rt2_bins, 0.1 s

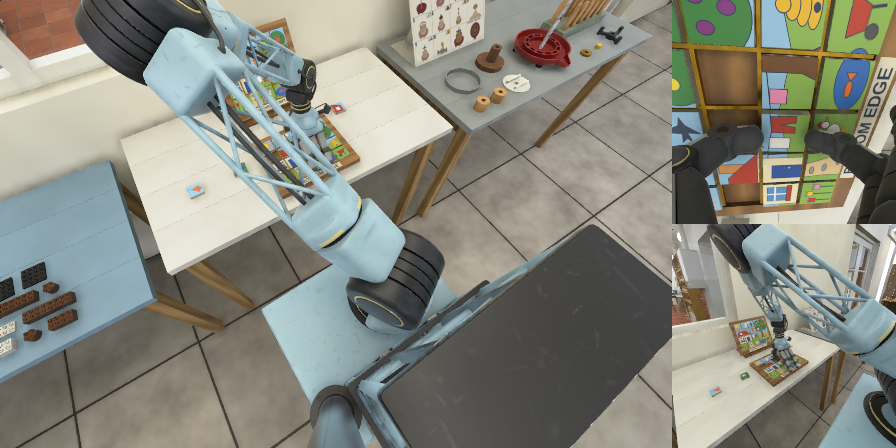R 615 -121 29, -10 5 -99, -99 2 11, 39, tips 0 -32 158, 30 113 166, 0 31 160, -30 113 166. Camera -7 169 803, 38 -25 -89, -55 -83 0

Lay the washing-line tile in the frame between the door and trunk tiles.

0 128 128 128 127 128 128 187 128 127 128 128 129 128 128 129 128 128 128 128
